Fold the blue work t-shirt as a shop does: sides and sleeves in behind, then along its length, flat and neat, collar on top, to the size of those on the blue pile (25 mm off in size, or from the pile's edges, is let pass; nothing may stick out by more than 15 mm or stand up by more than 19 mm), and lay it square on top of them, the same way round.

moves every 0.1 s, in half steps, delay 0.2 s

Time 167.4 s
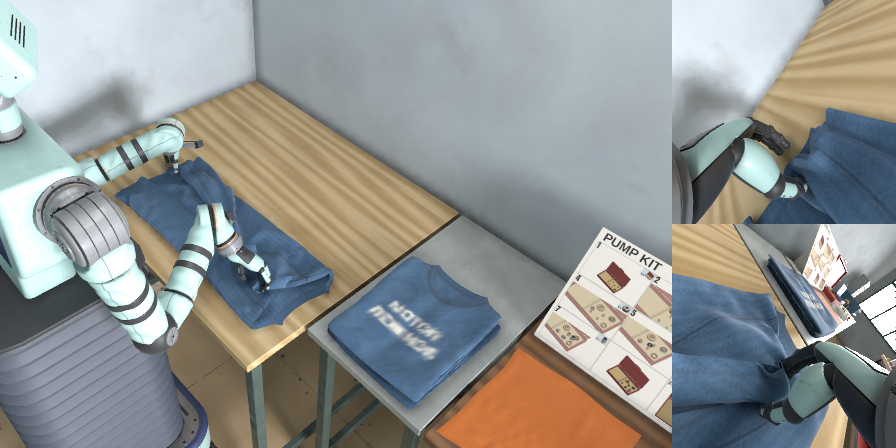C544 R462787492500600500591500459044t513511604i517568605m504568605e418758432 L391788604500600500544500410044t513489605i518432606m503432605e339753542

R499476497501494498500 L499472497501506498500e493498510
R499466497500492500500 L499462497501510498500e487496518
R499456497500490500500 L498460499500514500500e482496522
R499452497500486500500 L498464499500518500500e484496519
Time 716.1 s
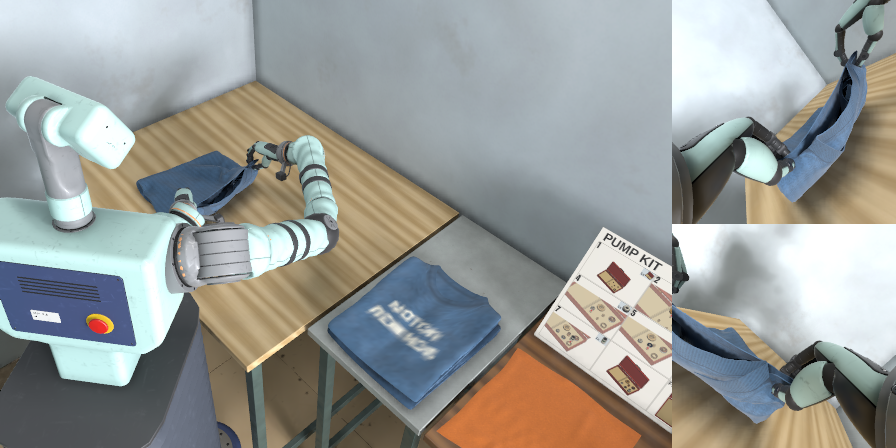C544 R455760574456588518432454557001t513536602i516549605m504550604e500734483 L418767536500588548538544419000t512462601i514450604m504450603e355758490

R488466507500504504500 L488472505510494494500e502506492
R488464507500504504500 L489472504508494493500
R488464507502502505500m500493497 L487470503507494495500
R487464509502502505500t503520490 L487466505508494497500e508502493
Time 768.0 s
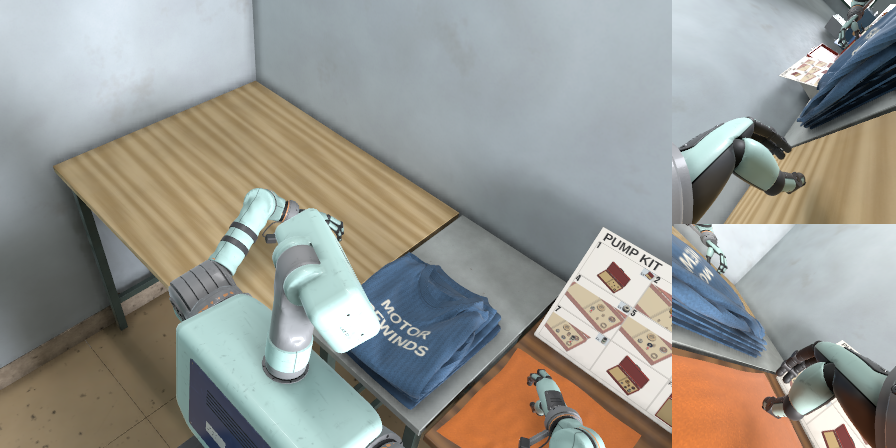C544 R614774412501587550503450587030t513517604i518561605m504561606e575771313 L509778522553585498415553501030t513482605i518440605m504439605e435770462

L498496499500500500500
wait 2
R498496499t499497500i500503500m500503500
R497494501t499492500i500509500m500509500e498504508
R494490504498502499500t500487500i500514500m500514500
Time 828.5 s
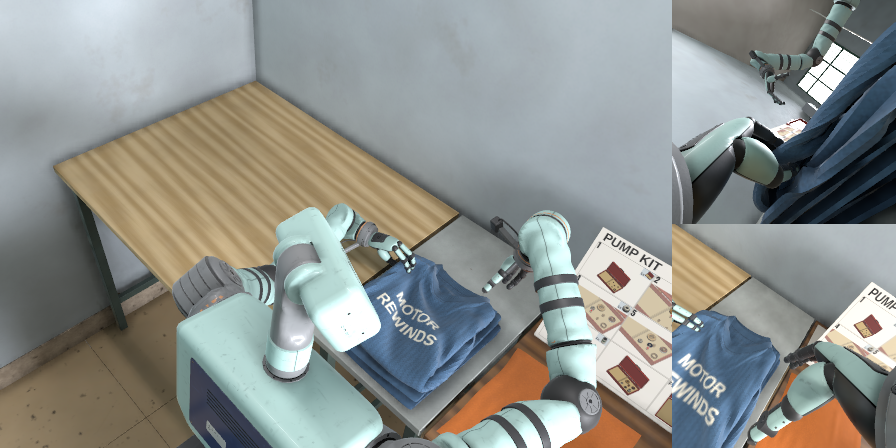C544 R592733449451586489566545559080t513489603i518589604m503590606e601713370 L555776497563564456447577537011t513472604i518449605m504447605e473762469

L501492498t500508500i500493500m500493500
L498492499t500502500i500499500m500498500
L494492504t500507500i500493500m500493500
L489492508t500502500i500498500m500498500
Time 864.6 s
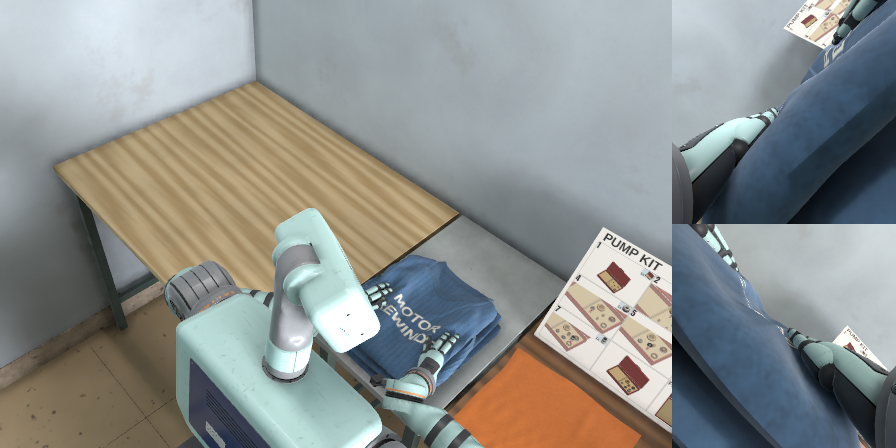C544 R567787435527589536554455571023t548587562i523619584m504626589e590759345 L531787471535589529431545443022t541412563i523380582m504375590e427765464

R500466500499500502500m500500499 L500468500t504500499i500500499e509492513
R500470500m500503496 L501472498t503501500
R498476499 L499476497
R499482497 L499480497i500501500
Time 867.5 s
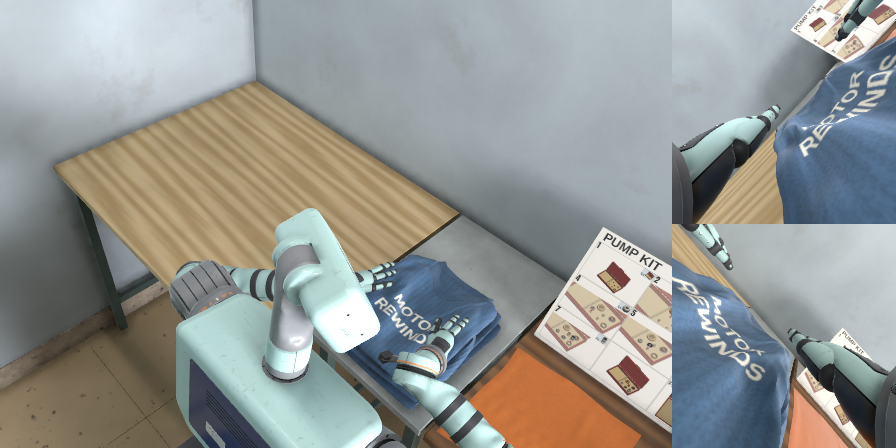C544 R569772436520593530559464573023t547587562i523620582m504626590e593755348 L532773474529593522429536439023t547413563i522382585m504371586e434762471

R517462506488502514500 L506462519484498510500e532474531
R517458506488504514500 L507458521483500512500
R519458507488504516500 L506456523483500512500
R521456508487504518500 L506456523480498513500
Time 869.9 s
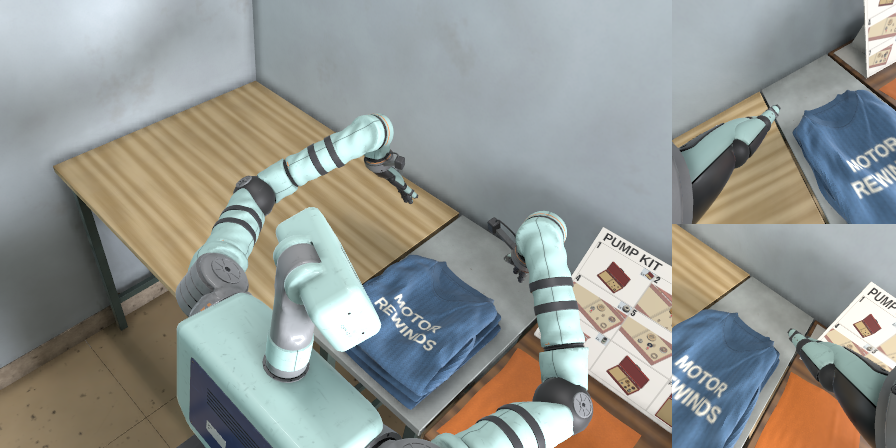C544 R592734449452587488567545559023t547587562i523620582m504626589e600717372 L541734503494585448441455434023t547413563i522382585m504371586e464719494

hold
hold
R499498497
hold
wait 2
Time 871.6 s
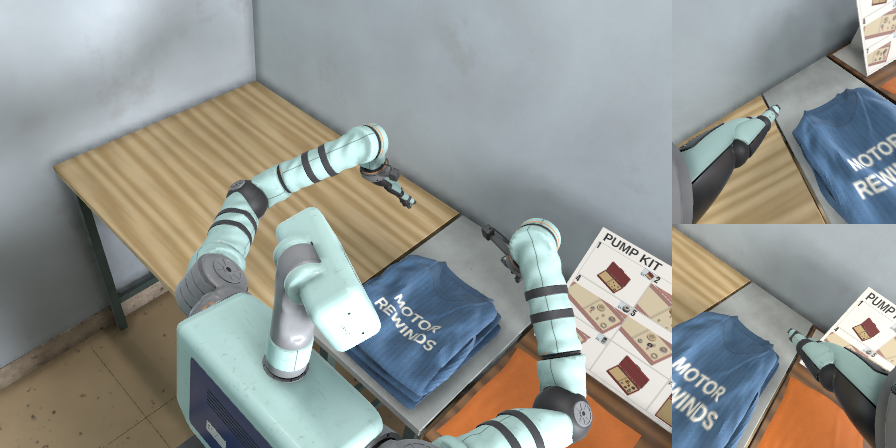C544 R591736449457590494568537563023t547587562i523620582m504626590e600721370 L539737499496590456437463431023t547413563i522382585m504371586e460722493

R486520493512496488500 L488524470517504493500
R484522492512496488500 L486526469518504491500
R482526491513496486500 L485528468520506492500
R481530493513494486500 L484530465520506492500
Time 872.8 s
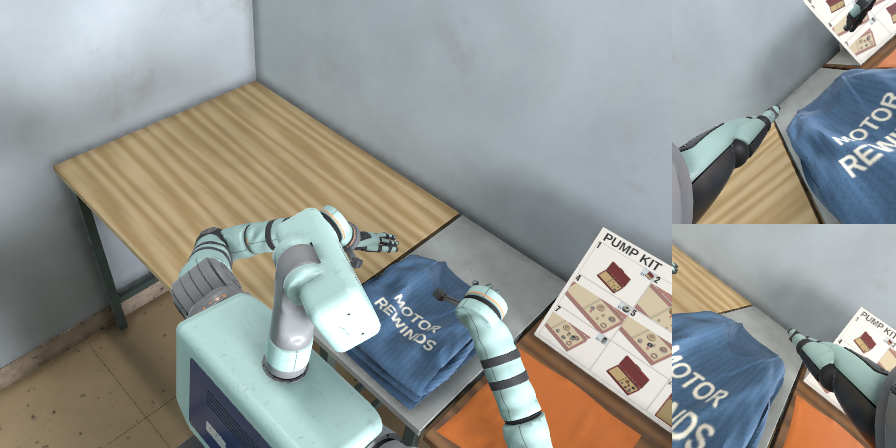C544 R581757446486596523568492573023t547587562i523620582m504626589e593752355 L530760481517599501428513431023t547413563i522382585m504371586e440753480

R483538494514502489500 L486538478519500489500
R485536495514502489500 L489536481518500491500
R486534493513502491500 L491534482515500492500
R487532494512502493500m500499500 L490532484513500491500
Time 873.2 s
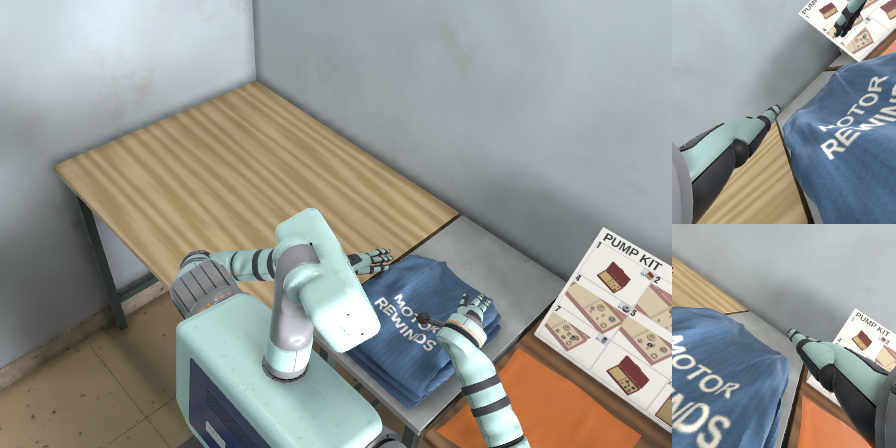C544 R578766445494594533568480570023t547587562i523620582m504626589e589759350 L528768477524596513430527434023t547413563i522382585m504371586e434759473

R489530495510502494500m500503496 L491530487512500493500
R491526496507502495500m500503496 L493526488512500495500
R493520496507500495500 L494520490509500495500
R493514496506500496500 L495514493506500496500
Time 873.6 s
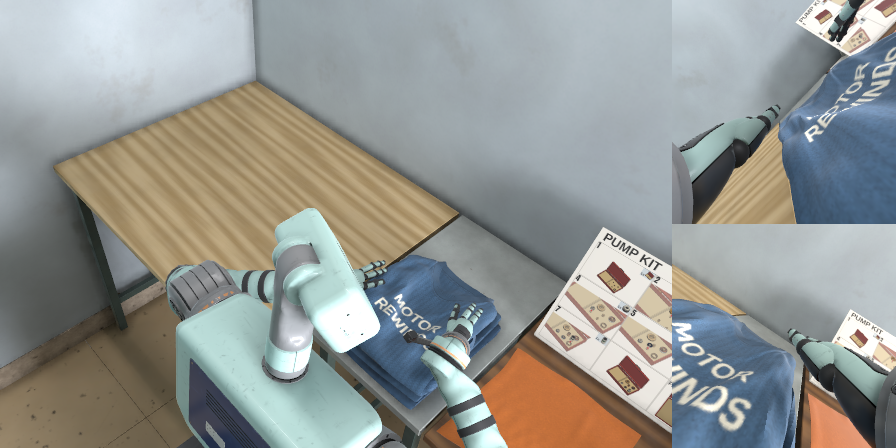C544 R575773445501591542568469567023t547587562i523620582m504624591e585764344 L526775474530592524432538437023t547413563i522382585m504371586e427763467

R495510497504500497500 L498508495504500497500
R496504498 L498504495503500499500
R499500497
hold
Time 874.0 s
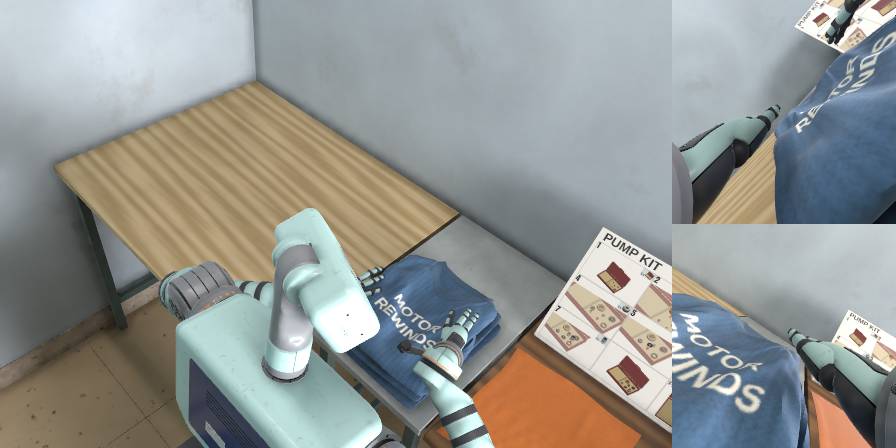C544 R574777445504589545567464565023t547587562i523620582m504626589e583766342 L526779473533590529433543440023t547413563i522382585m504371586e424764464

hold
hold
R498498499 L501500498
R498502499 L501502498
R498506499 L501504498501502498500
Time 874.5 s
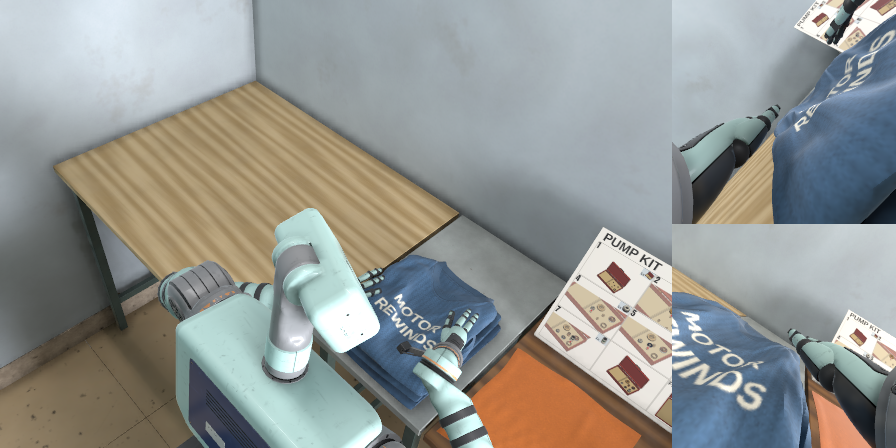C544 R574778444503589545567464565023t547587562i523620582m504626589e583766342 L525780472532590529433544440023t547413563i522382585m504371586e424764464

R497506501 L502508496
R497508501501502498500m500499500 L502508496
R498508499m500503496 L501508498
R498508499m500503496 L499508497
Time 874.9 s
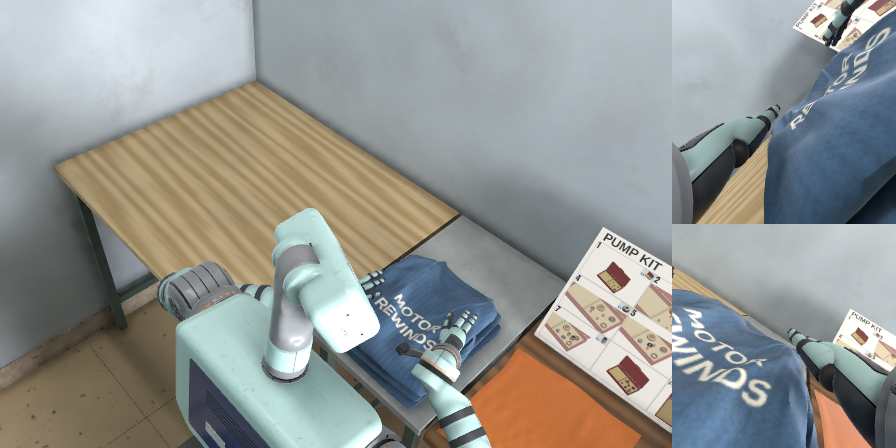C544 R574780445504589545567464565023t547587562i523620582m504626590e582767342 L526782472533590529433544440023t547413563i522382585m504371586e424765463

R496508498 L499508497
R496508498 L499508497
R498508499 L499508497
R500508500 L501508498
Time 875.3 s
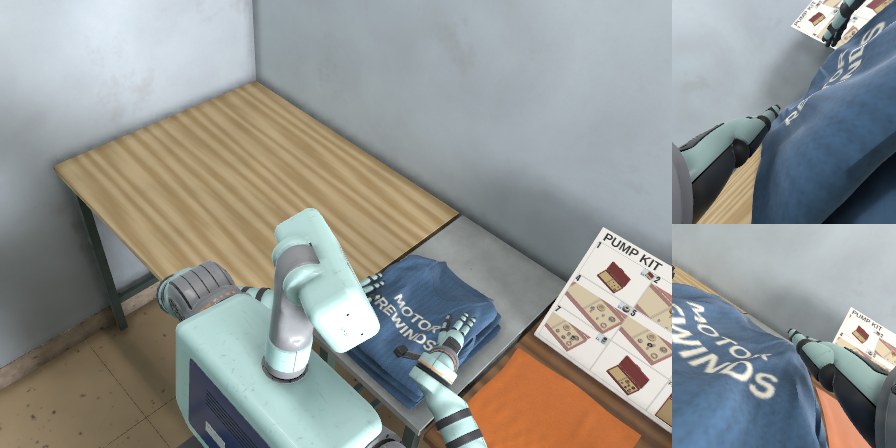C544 R573782445505589545567463565023t547587562i523620582m504626589e581768341 L526784472533590529433544441023t547413563i522382585m504371586e423765462

R501508498 L501508498
R499508497 L499508497
R499506497 L498508499
R499506497 L497508501
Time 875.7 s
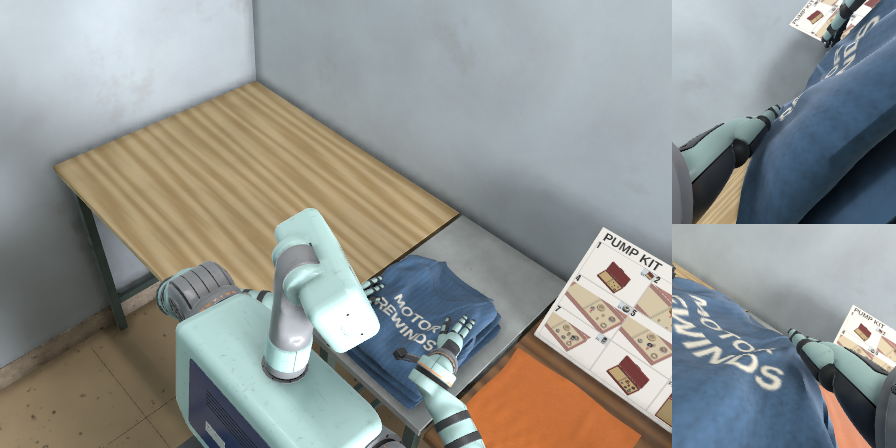C544 R573785445505589545567463565023t547587562i523620582m504626589e581768341 L526787472533590529433544440023t547413563i522382585m504371586e423766461

R502508496 L498508499
R502508496m500499500e505496498 L498508499
R502508496m500503496 L497508501
R502508496m500503496 L496506503
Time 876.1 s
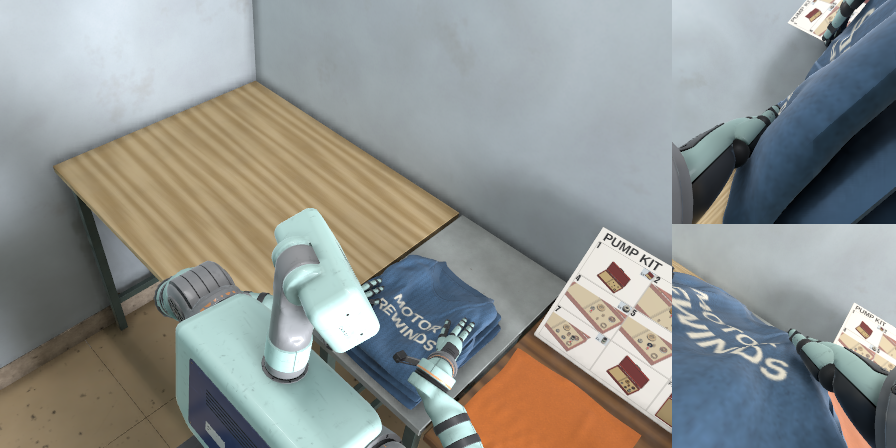C544 R574787445505589545567463565023t547587562i523620582m504626589e581769340 L526789472533590529433544441024t547413563i522382585m504371586e423766461

R502506496m500504494 L497504501i501497496
R500504496m500504495 L497504501i500500499e498494508
Rm500504494 Li501497495
R501498498m500501497 Lt500500499i500499498
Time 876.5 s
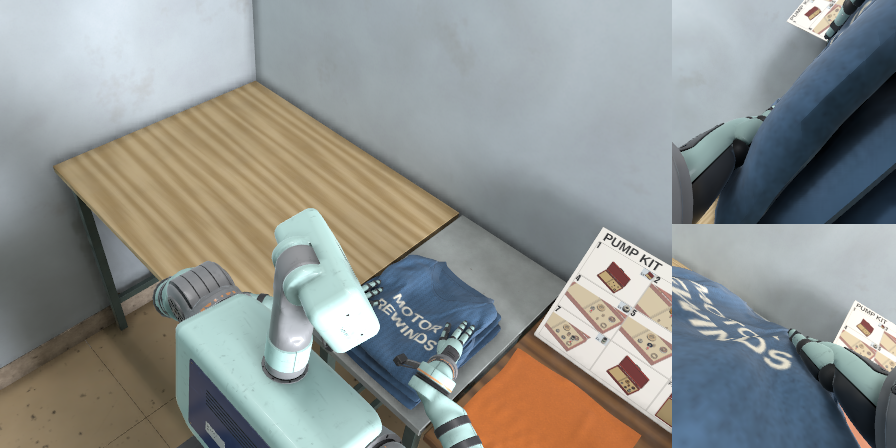C544 R574789444505589546567463565024t547587562i523620582m504627589e581768339 L526791473533590529433544441024t547413563i522381584m504371586e422766461

Rm499501497 Li500499497
Rm499501496 Li500499496
hold
Rm500502494 Lt500499500i500497493
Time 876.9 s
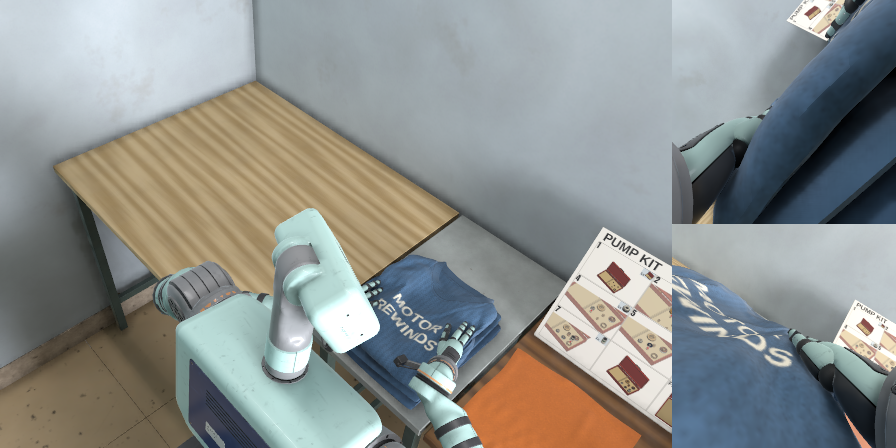C544 R574789444505589546567463565024t547587562i523620582m504628587e581768339 L526791473533590529433544441024t546413562i523381583m504371586e422765462

R498500499m500501499 L499502497
R496504498m500499502 L499504497i500498499
R496506498 L499506497t499500501i500501503
R497506501m500498503 L498506499i500502504
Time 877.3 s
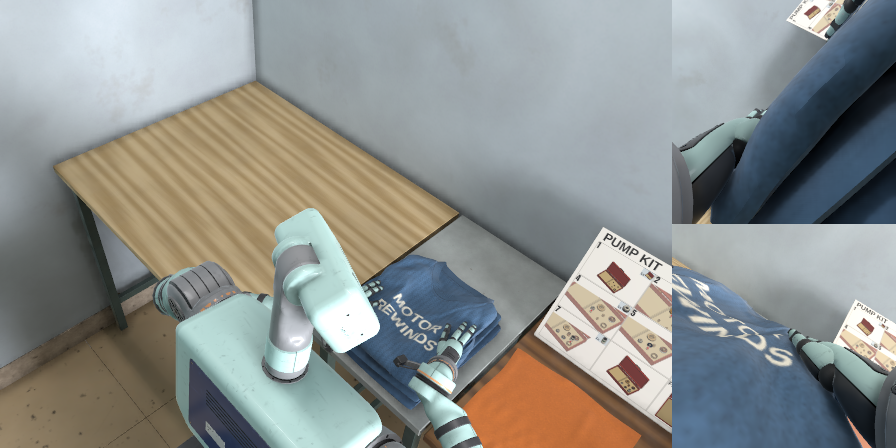C544 R574790444505589545567463565025t547587562i523620582m503630583e581768339 L525792473533590529433544441025t547412562i523378577m504371585e422765462

R497506501 L498506499
R496504498 L498506499t500501501i500501502
R496504498m501500501 L498508499i499501503
R497506501m501499502 L500508500
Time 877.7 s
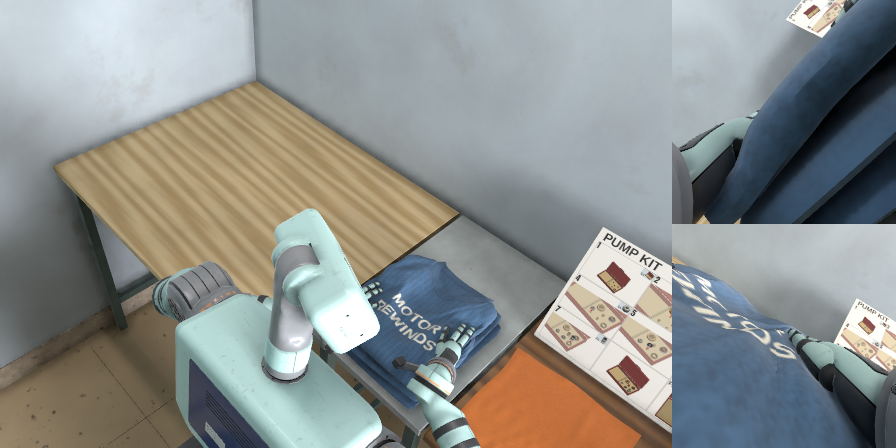C544 R574791444505589546567463565025t547587562i523621581m503629584e580769339 L525793473534589529433545441025t546412562i523378579m504370584e421765461

R497506501t500501500i499499501m500498503 L501508498m499502502
R496506500499500502500m500497504 L498508499i499503503m499503503
R496506503i499498502 L498510499t501501502i500502503
R496508503i499497503m500495506 Li500503503
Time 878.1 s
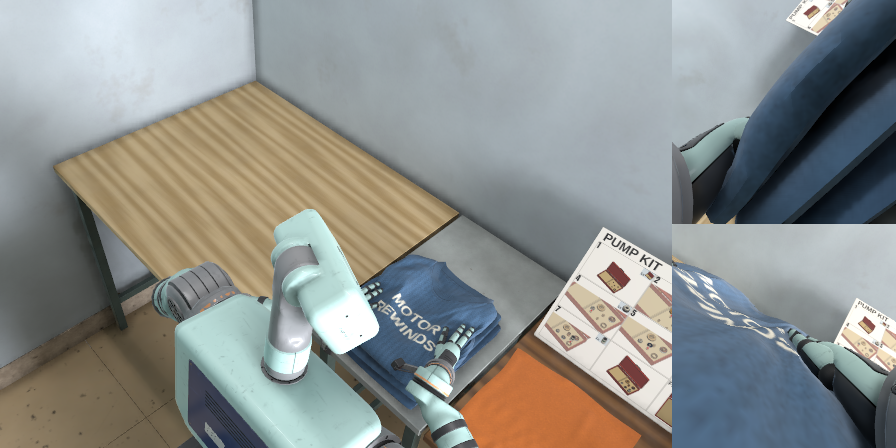C544 R573792444505589546567463564027t547587562i523622579m504632582e580770339 L525794473534589529433545441026t546412562i522378580m503370584e421765461

Rm500495506 L498510499i500504504m500503504
R497508501i499496504 Li500504505
Ri499496505m500493508 L497512501t501502502i500504505
R497508501i499495505m500492509 Li500505505m501504504
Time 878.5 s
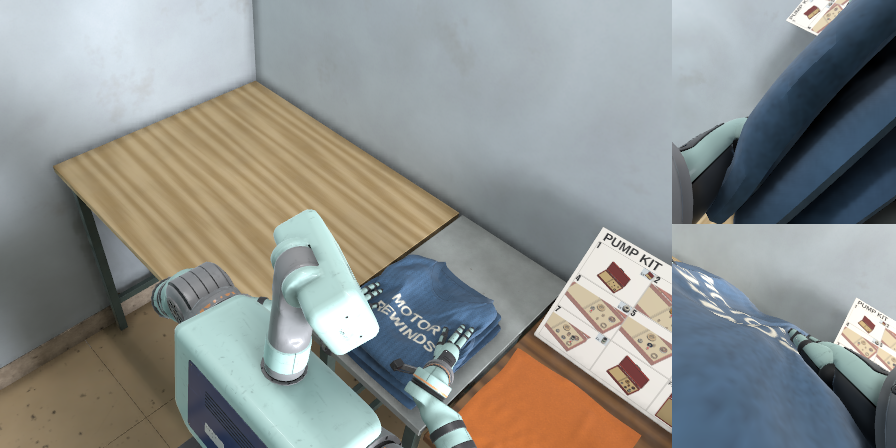C544 R573793445505588547567462564027t547588562i522622579m504632582e579770339 L526794473534589529433545441025t546412562i522378580m503370584e421765461

Ri499495506m500491510 Lt501502503m501504505
R495510502 L500512500i500505505
Rt500500501i499495506m500490511 Lt501502503m500504505
Ri499494507 Li500505506m500505505
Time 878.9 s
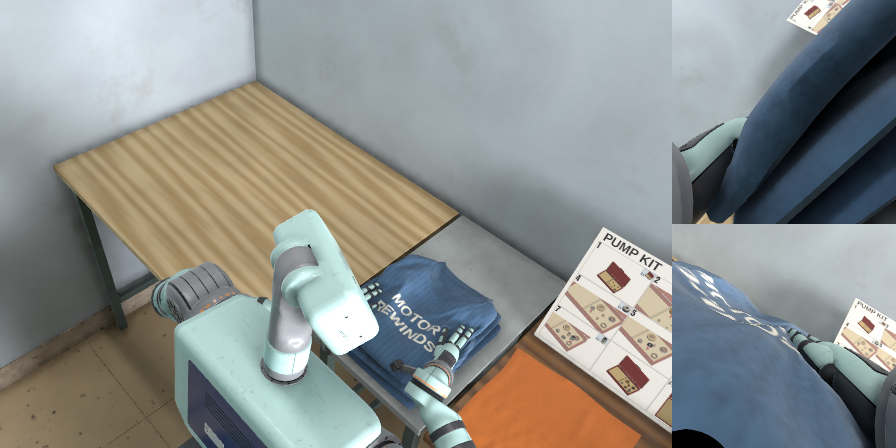C544 R573793445506588547567462564027t547588562i522622579m504632582e579770339 L526794473535589529434545441025t547412562i523378580m504370585e421765461

Rm500488512 Li500506506
R497510501i500493508m500488513
Rm500487513 Lt502502502i500506506
Ri500493508m500486514
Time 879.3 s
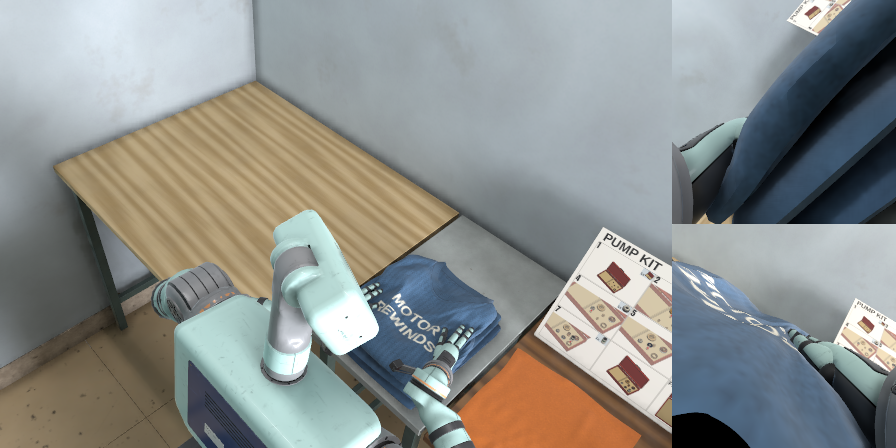C544 R573793445506588547567461563027t546587563i523622579m504632582e579770339 L526794473535589530434546441025t546412562i522379580m503371585e421766460

Ri499492508 Li500506507
R495512502i499492508m500485515 L497514501
Ri499492508
R496510500m500484515
Ri499492508m500484515 Lt502503503
Ri499492508m500484516
Rm500483516 L498512499
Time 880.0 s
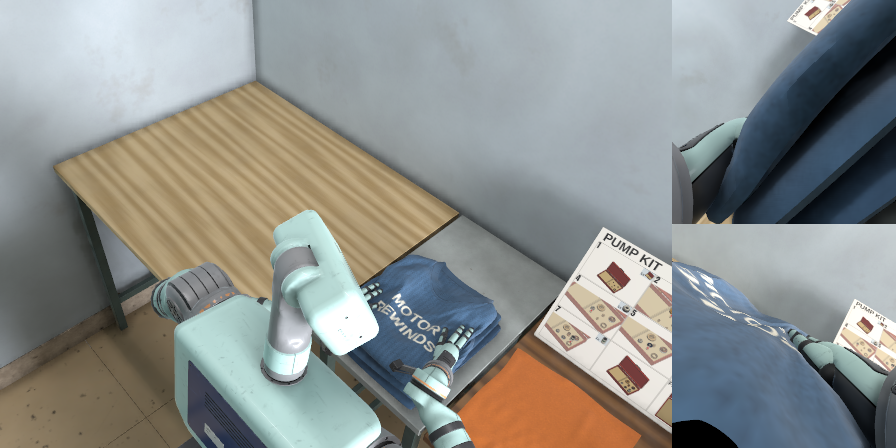C544 R573793445507588547567461563026t547587563i522621581m504631583e579770339 L526794473535589530434546441025t546413563i523379581m504371585e421766460

Ri499492508 Lm501504505
Rt500500499 Li500507507
Rm500482516 Lt502502502
L498512499
Rt501500500m500482516 L498508499
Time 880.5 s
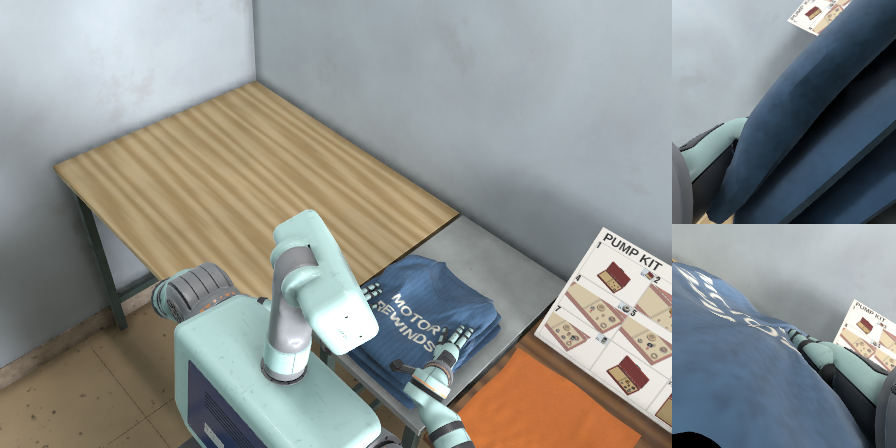C544 R573793445507588548567461563025t546587562i522620581m504630584e579770339 L526794473535589530434546441025t546413563i523380581m504371586e421766460

R496510500m500482516 L498502499
R496508500m500481516 L498492499m500504503
R495504502 L498480499t502502501
R494500499i500494507 L500470500i499504504
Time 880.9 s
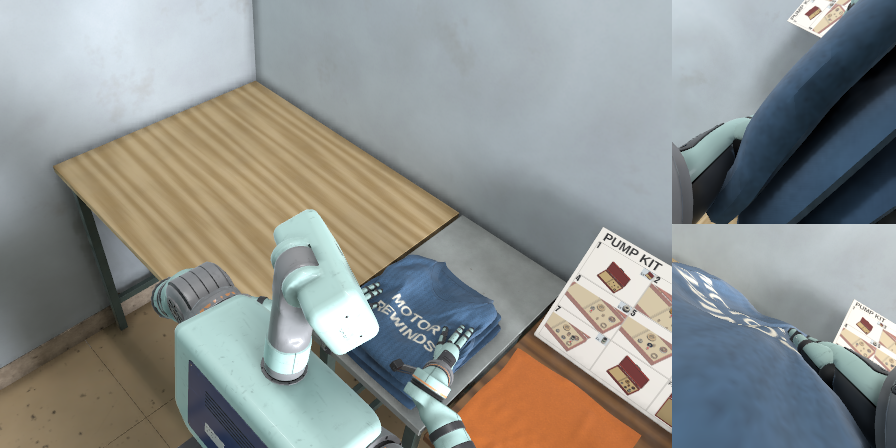C544 R573792445507588548567461563025t547587562i522620582m503630585e579770339 L526793473535589529434545440024t547414563i523381583m504372587e421766460

R494498499 L500462500t501500499i499502502m500501500
R494496499i500496505m501484513 L499458497t499498499i500498498m500498498e508490515
R496492500t499500500i500496503 L499464497500504500500i500495495e504486520
R496488500i501499501m502487510 L500476500500508500500t498498499
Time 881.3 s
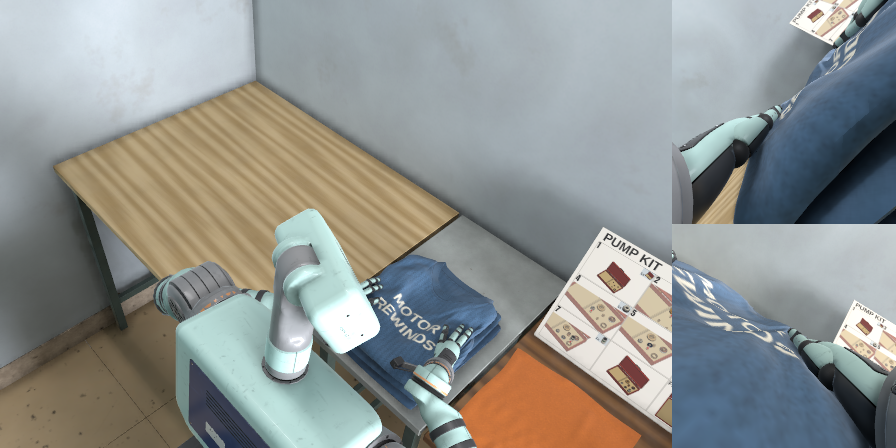C544 R573791445506588547567462564021t547587562i522617586m503625589e579770339 L526785473533590529433544440022t548415564i522385587m504375589e423764463

R496486498m502490508 L500484500499514502500i500497496m500498498
R498484499i501502497m502493506 L499488497499520502500
R498482499i500503496m501496503 L500490496500522500500t501500500i500499499
R498480499i500505494m501498501 L501488494500522500500m500499499
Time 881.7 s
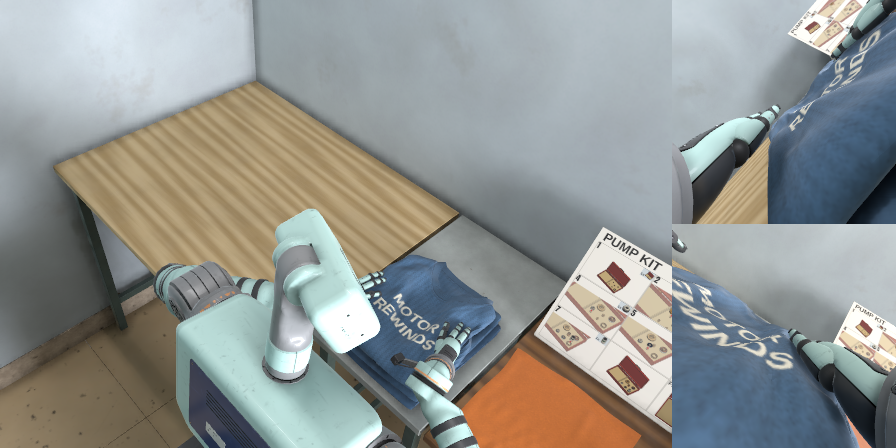C544 R573788445505589546567463564016t546587562i522615588m504619595e579770340 L526781473535590526428543446024t547413563i522380582m504373587e422761466

R498480499m501501499 L502488492499524502500
R500480500i500505494m500505496e506492505 L503490490499526502500
R501482498m499510492e508492506 L504492488499528502500t499500500
R499484497m499510491e505494504 L503492486499528502500
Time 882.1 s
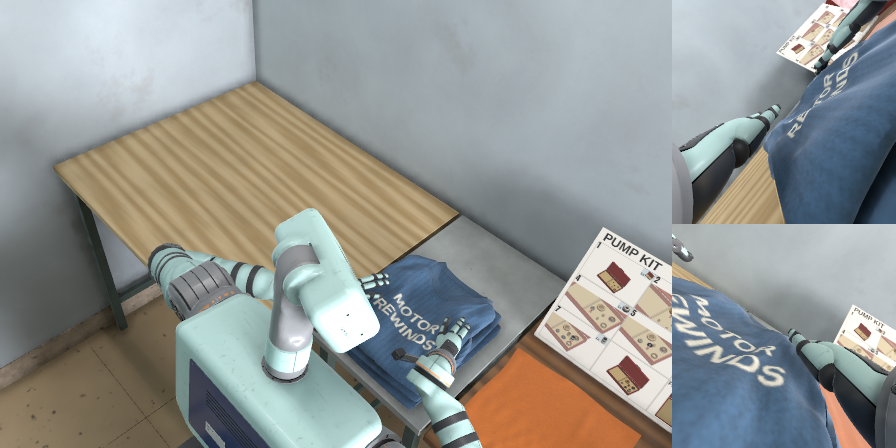C544 R573784445504589546567464565017t546587562i522617585m505618596e580769341 L526779471539590518418543462025t548413563i522379581m504372586e418749474

R499486497m499508493 L503492484499528502500
R499488497m500504495 L504494482497530501500
R497490492497502496500 L503496484497530501500
R495490488495502496500m500502498 L503496484499530502500
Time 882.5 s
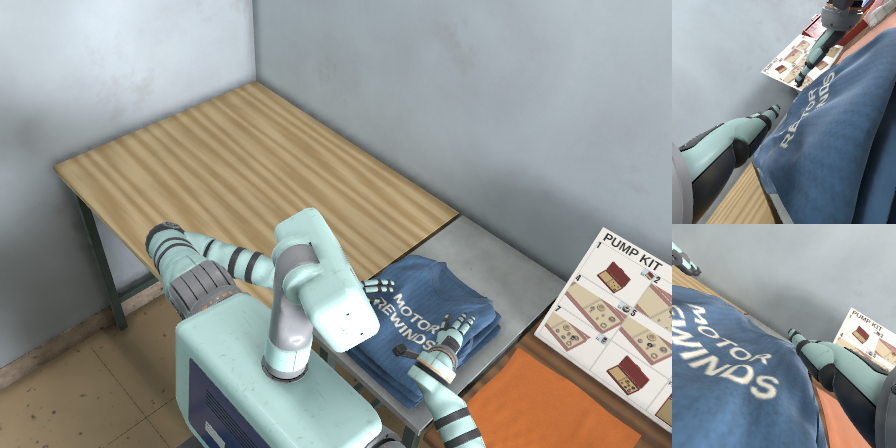C544 R573781445504589545567464565023t546587562i522618585m504629586e581768342 L527778468541591509411542481025t547413563i522379581m504372586e418739480

R492490485495502496500i500499500m500501498 L502496483499532502500
R490490479496502494500i500502497m500502497 L502496483499532502500
R487492476496502494500 L502496483497530501500
R486494473495502496500 L499498484498530499500
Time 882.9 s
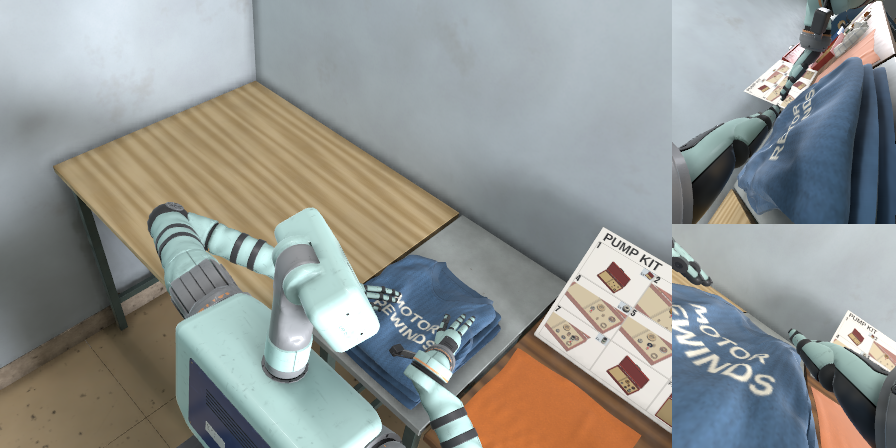C544 R571779442509590542567463565022t546587562i522617586m504627588e579769342 L528778464541591499409541503025t547413563i522379581m504372586e421729485

R486494473497502496500m500502497 L499500484498530499500
R486494478497502496500 L500500482498528499500
R489498481495502496500e496504498 L498500481498528499500
R491500482496502494500 L498502481498528499500
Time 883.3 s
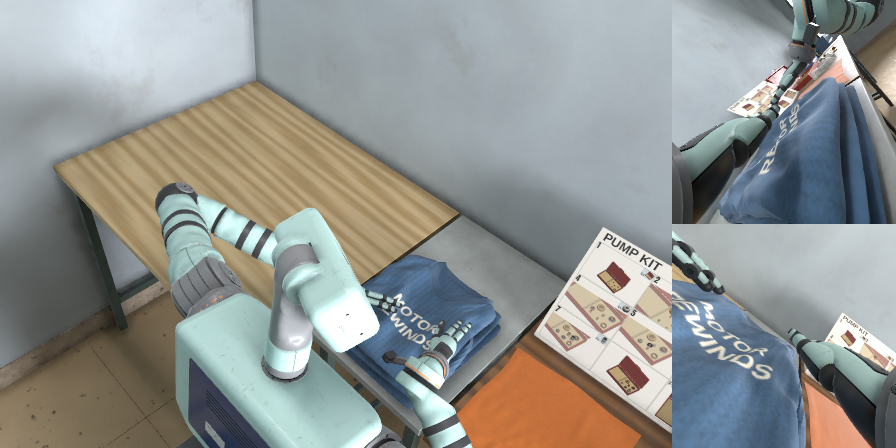C544 R569778437512591540566463565022t546587562i522618585m504627588e577771340 L528778461540591490411541521025t547413563i522379581m504372586e424721488

R491500482498502495500 L498502481497526501500
R488500483498502495500 L498504481497524501500
R487502485498502495500 L498504481500524500500
R489502486498502495500 L498502481500524500500
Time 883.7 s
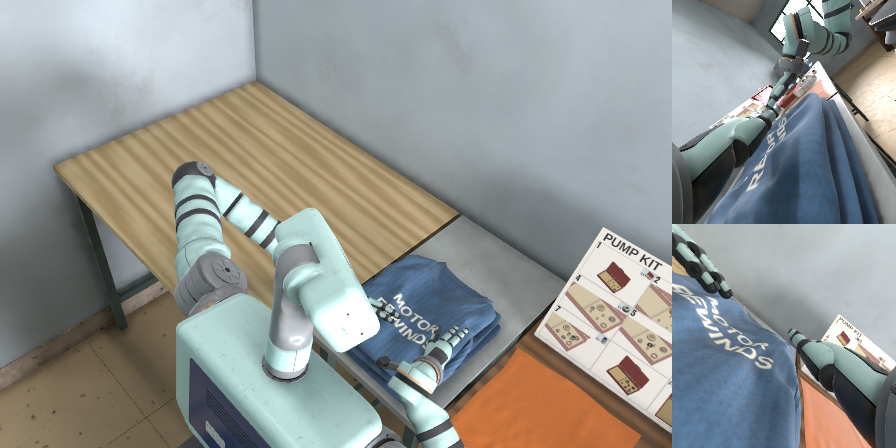C544 R566779433517591538566461565022t546587562i522618585m504627589e575773338 L528779457538590480419543539025t547413563i522379581m504372586e436707493

R491502487500502496500 L497504483500522500500
R491504487500502496500 L497504483499520502500
R490504488 L496502485499516502500
R491502491499500497500 L499502484498516499500
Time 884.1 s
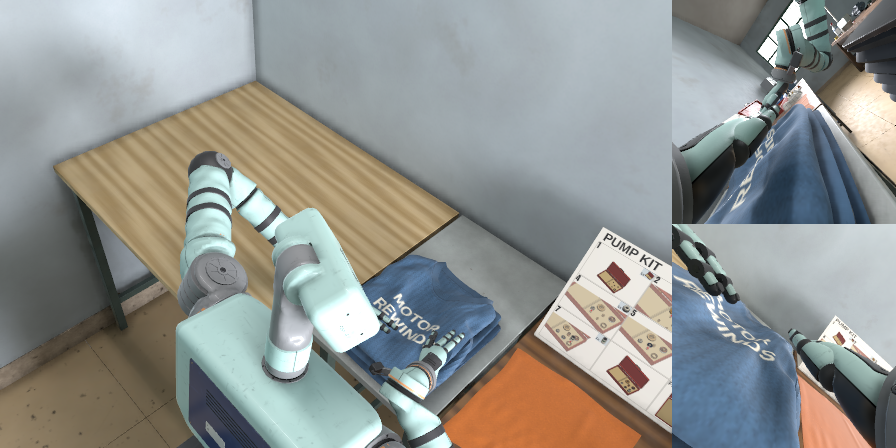C544 R564780431521591537565459564022t546587562i522618585m504627589e572775337 L527780453534590473427543552025t547413563i522379581m504372586e444703495

R493502492497500496500 L500502487498514499500
R495502491499502497500i500499500 L499502488500512500500
R497502492499502497500i501502497 L497502492500510500500
R496502494499500497500 L497502492500508500500
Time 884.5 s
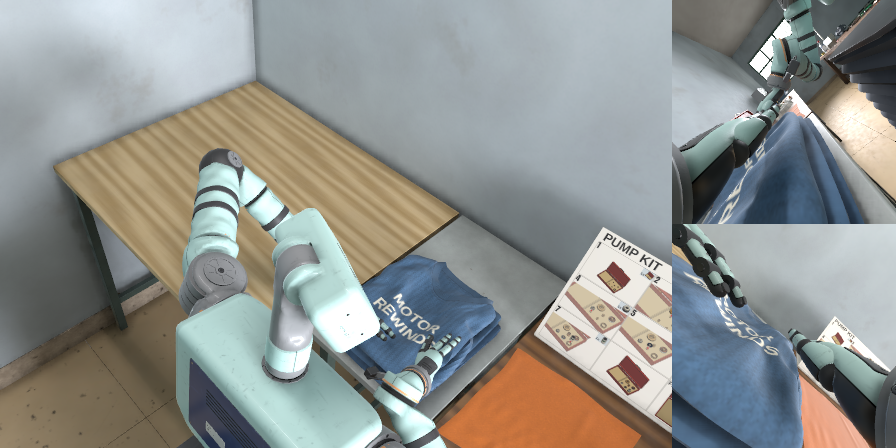C544 R563781429523590536565458564022t546587562i522618585m504627589e571776336 L527781451532590469433544560025t547413563i522379581m504372586e449702495

R495500496 L499498493
L500498496500502500500
R499498497 L500498496500502500500
hold
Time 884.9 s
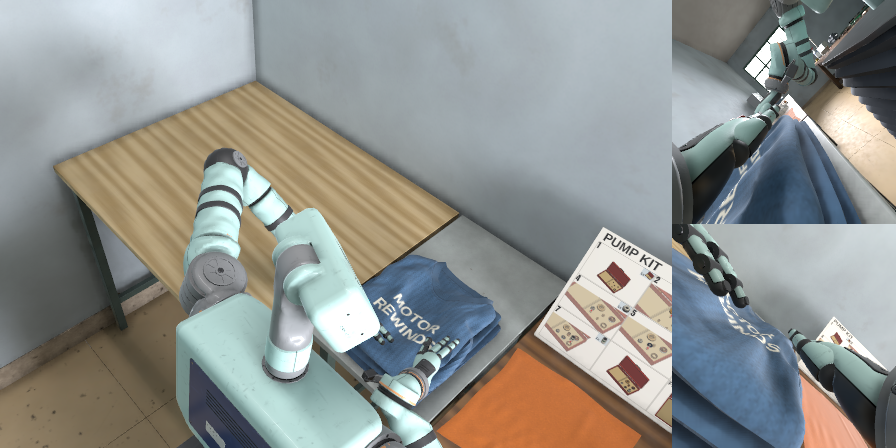C544 R562781428524590535564458564022t546587562i522618585m504627589e570776335 L526782450530589467436545562025t547413563i522379581m504372586e451702495

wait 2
R499498497 L499498497
R499500497 L499500497
R499504497501500498500 L501504498
R498508499 L502506496501500498500
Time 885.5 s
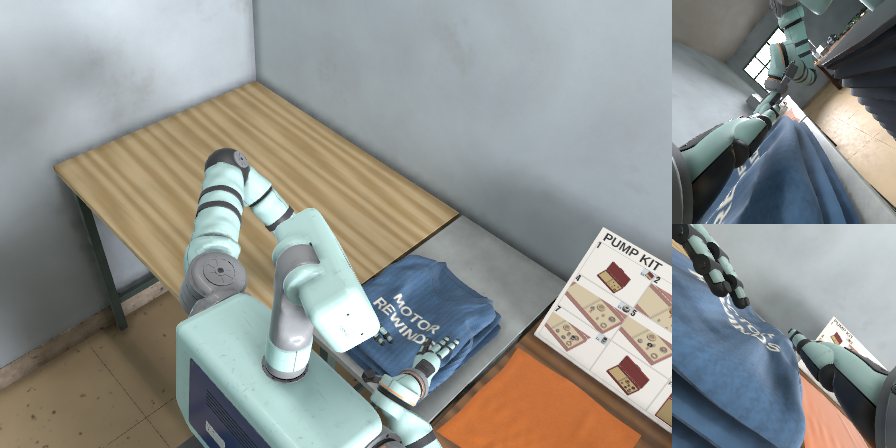C544 R562782428524590535564458564022t546587562i522618585m504627588e571776335 L526782449530590467436545562025t547413563i522379581m504372586e451702495

R498508499501500498500i500499500e507496499 L500506496
R499508497503500499500i500502497e507496499 L500508496
R499508497503502499500e504498497 L502508496501500498500
R499510497i500504495 L502508496
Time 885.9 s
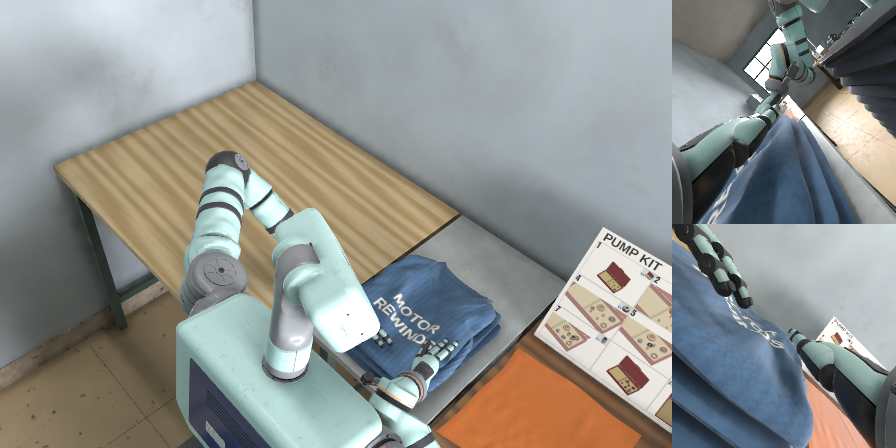C544 R562784428526590536564456563022t546587562i522617586m504627588e571776334 L527784449531589467436545563025t547413563i522379581m504372586e452704495

R499508497501500498500 L499508497
R499508497 L499508497501498498500
R499508497 L499506497
R499508497 L499506497
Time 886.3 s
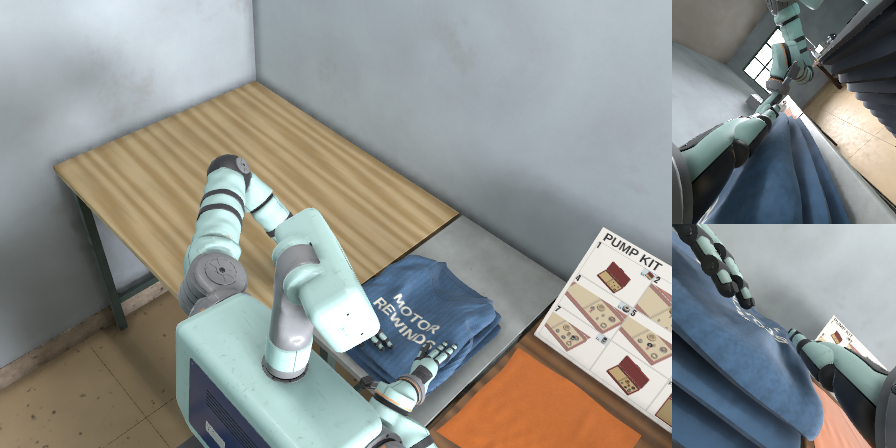C544 R562786428527589537564455563022t546587562i522618585m504627588e571776334 L527787449532589468436545563025t547413563i522379581m504372586e452706495

R501508498 L498508499
R501510498i500499500 L498508499
R500510496i500502497 L498508499
R500508496 L498508499
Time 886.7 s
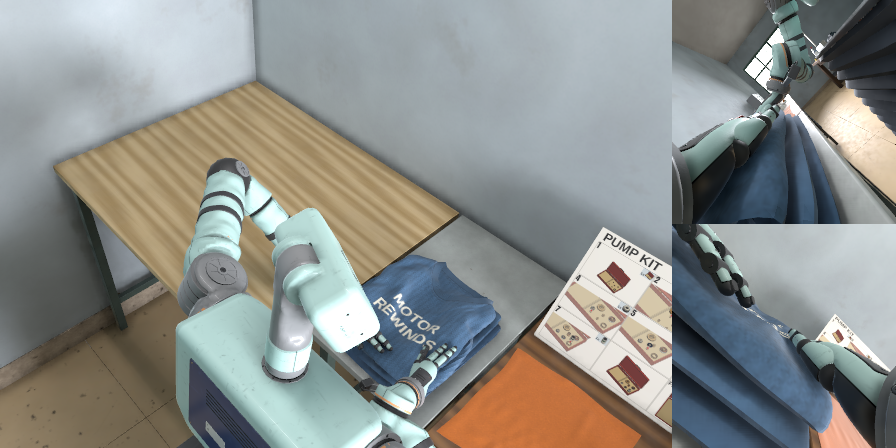C544 R562789428527589537564455563022t546587562i522618584m504627588e571776333 L527789449532589468436545562025t547413563i522379581m504372586e451708495

R502508496i501504495 L498508499
R502506496i501504495 L498506499
R499504497i501503495m500502497 L498502499
Ri500501498m500503496
